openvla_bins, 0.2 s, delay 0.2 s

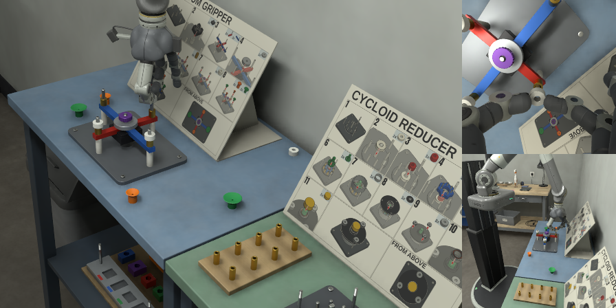R -180 -134 1725, -6 85 53, 24 -50 83, 14, tips 0 -22 159, 30 95 176, 0 16 160, -30 96 176. Camera 962, 5 -83 -55

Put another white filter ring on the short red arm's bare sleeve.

128 131 130 128 128 128 0 128 128 128 128 128 128 128 128 128 128 128 128
